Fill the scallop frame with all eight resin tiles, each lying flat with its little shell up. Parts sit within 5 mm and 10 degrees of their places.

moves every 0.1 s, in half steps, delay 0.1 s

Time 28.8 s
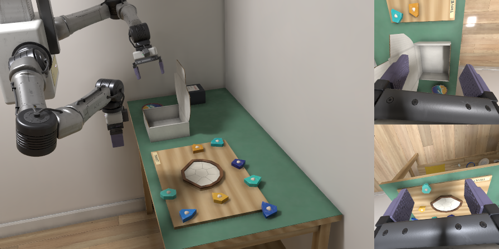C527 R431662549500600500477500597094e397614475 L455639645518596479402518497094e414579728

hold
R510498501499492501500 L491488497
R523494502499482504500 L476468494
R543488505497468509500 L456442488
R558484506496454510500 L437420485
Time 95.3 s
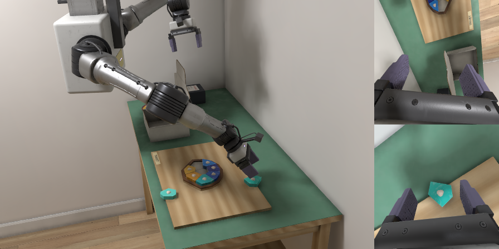C527 R552701552561579489482500402079e480614511 L495608630512596475404518523094e493559723

R515544495499500501491
R511546497
R503532500
R499520499500500500497
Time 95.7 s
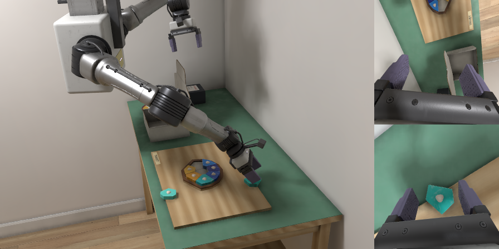C527 R554710552560579489482500402070e482619515 L495608630512596475404518523094e493559723

R499512499
R500506500
hold
hold
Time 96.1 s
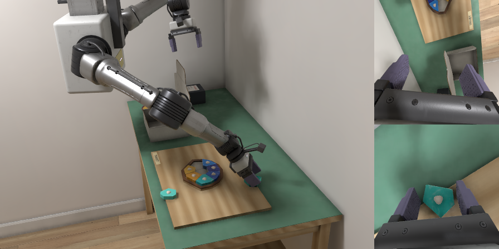C527 R554712552560579489482500402067e482620515 L495608630512596475404518523094e493559723

R500500500499500499481
hold
hold
hold
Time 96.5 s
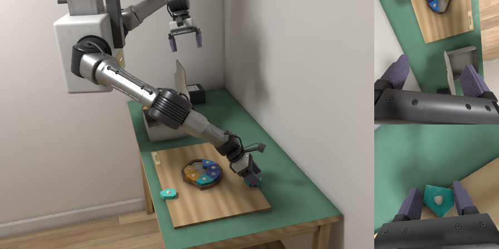C527 R554712552561579488482499402057e482620515 L495608630512596475404518523094e493559723

R500494500
R500482500
R500464500
R500446500
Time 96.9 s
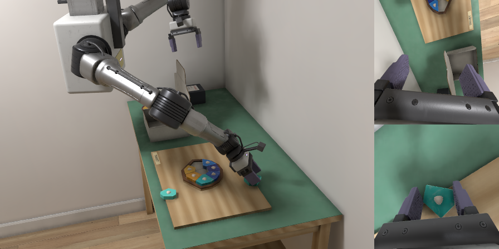C527 R554708552561579488482499402056e481618514 L495608630512596475404518523094e493559723

R500450500
R501476499
R500496500
hold
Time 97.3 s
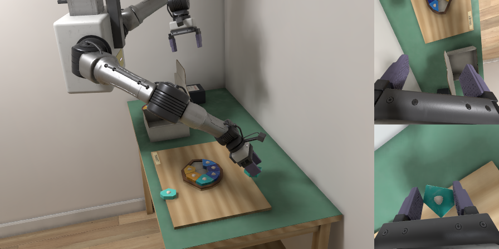C527 R554701552560579488482499402056e481614512 L495608630512596475404518523094e493559723

hold
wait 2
R501500499
hold
hold
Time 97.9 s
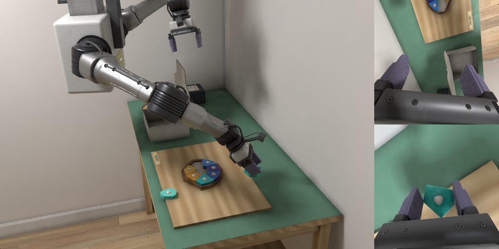C527 R554701551560579488482499402056e481614512 L495608630512596475404518523094e493559723

hold
R480486512501494499500
R457474525503488500500
R430476538501480501500e481480474
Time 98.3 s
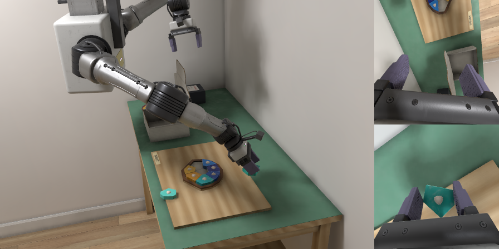C527 R550698554561579492486500401056e479612509 L495608630512596475404518523094e493559723

R414486550500476500500e481488476
R404494558500474500500
R404498558500472500500
R405502556500472500500
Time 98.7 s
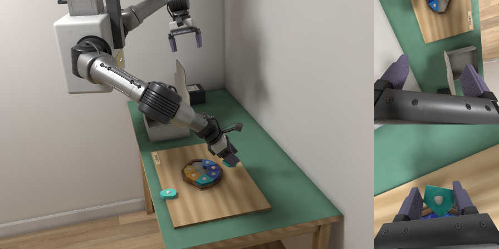C527 R527696568562578505509500400056e474611504 L495608630512596475404518523094e493559723

R405506556500472500500
R404512555501472501500
R408516553501474501500e483540495
R425522544500478500500e484546499
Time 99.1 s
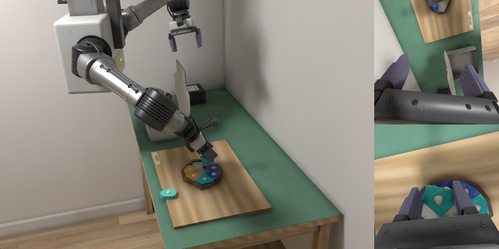C527 R509698579559579517526500404056e471617503 L495608630512596475404518523094e493559723

R446528531500484500500
R474528516
R493520504
R500510500
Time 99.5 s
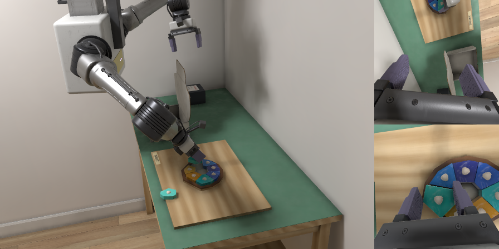C527 R502704583558579521533500406056e470624504 L495608630512596475404518523094e493559723

hold
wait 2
R501502499
R503506500
R500508500499500499500
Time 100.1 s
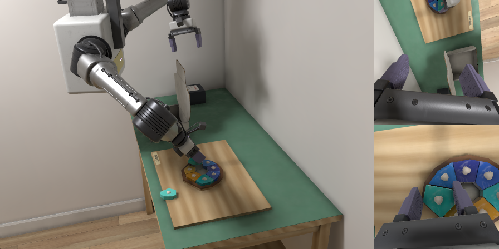C527 R502705583558579521533500406056e470624505 L495608630512596475404518523094e493559723

R500508500
R500510500
R501510499
R500510500
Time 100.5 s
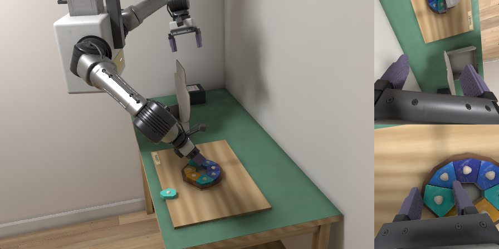C527 R502707583559579520533500406056e470626505 L495608630512596475404518523094e493559723

R500512500
R499510501
R499506504
R499504504
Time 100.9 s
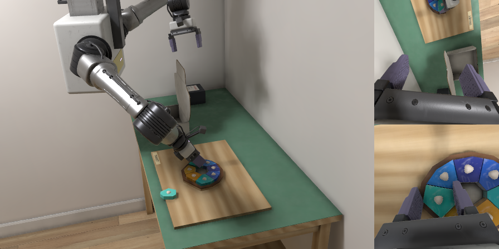C527 R502709584559579520533500406056e471627506 L495608630512596475404518523094e493559723

R499506501
hold
hold
hold
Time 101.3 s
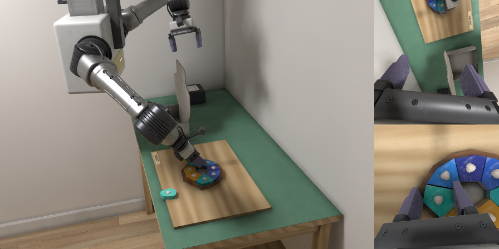C527 R502710584559578520533500406056e471628506 L495608630512596475404518523094e493559723

R500500500500500500510
R500500500500500500505
hold
hold
R500490500
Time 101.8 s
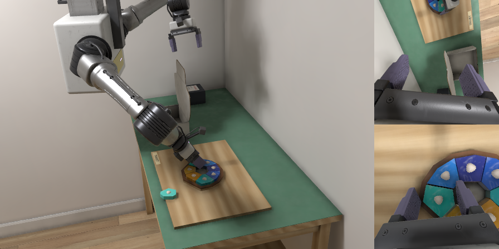C527 R502709584559579520533500406061e471628506 L495608630512596475404518523094e493559723

R500470500
R497458494500506500518
R494464483500516500500
R487474471500530503500
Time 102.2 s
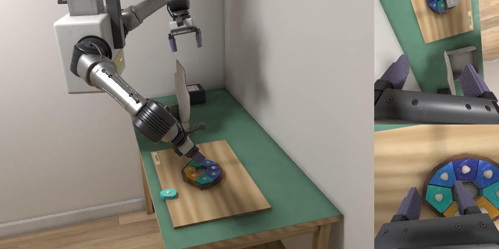C527 R501702582560578517528500404061e469624504 L495608630512596475404518523094e493559723

R479482458500544503500
R475486451500552500500
R473488450500554500500
R473490450500554503500e484508490
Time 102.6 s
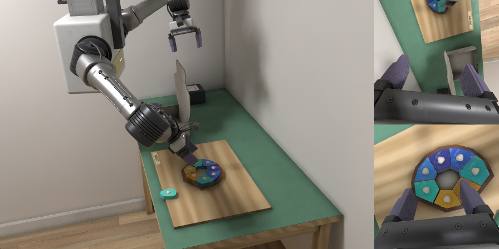C527 R496699572561579495491500400079e464627501 L495608630512596475404518523094e493559723

R473492450500552503500
R473494450500554500500
R470496450500554500500
R470496450500552503500
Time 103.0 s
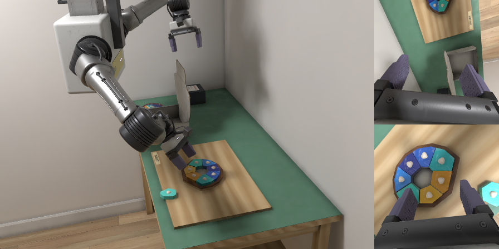C527 R489697561553580472452501412079e460629499 L495608630512596475404518523094e493559723

R472496448500552503500
R470498450500554500500
R468500453500554500500
R471502453501554501500
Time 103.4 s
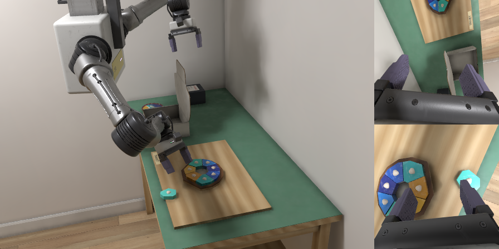C527 R482697549534581452418501443079e455630496 L495608630512596475404518523094e493559723

R469504451501554501500e480494486
R468506453501552501500
R469506454501552501500
R472510460501548501500
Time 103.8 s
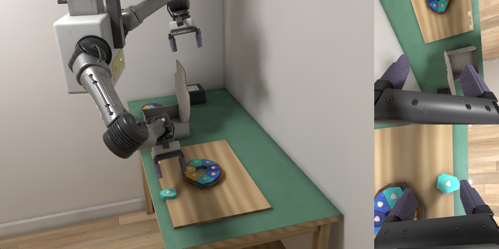C527 R475698539512582444402500480079e449629492 L495608630512596475404518523094e493559723

R479518469500536500500
R487516482500522500500
R494508492
R499502499500502500500
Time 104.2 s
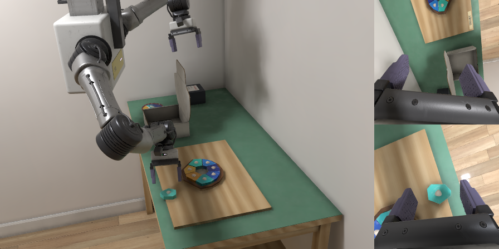C527 R472701535504582443400500494079e446629491 L495608630512596475404518523094e493559723

hold
hold
hold
R503524491500500500493
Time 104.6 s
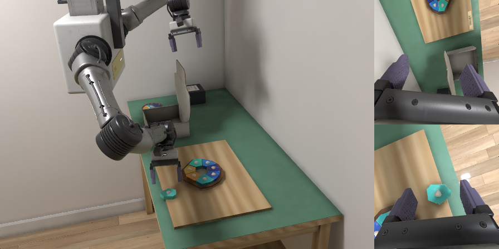C527 R472701535504582443400500494079e446629491 L495608630512596475404518523094e493559723

R504546487501500501491
R501544490
R500532497
R500522500500500500492
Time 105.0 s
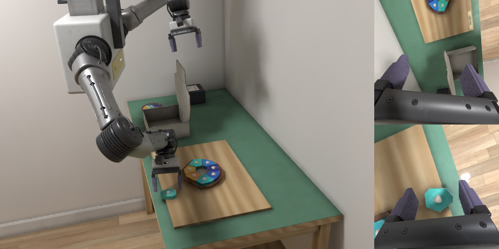C527 R472710533503582443400500494071e446632492 L495608630512596475404518523094e493559723

R500512500
R500504500
hold
R501500501500500500481
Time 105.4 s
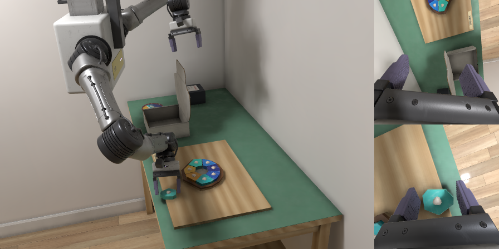C527 R472711533503582443400500494063e446633493 L495608630512596475404518523094e493559723

hold
hold
hold
R500498500
R500488500
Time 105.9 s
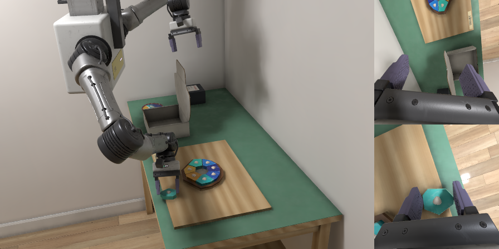C527 R473711533503582443400500494056e446633493 L495608630512596475404518523094e493559723

R499474499
R499454499
R500444500
R500462500
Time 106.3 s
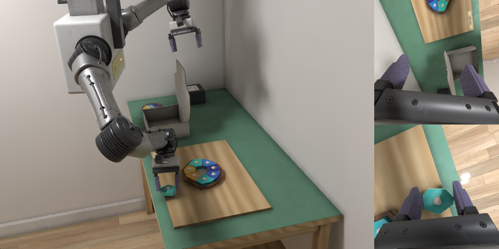C527 R472704533503582443400500494056e445629491 L495608630512596475404518523094e493559723

hold
hold
hold
R509490505500488500500
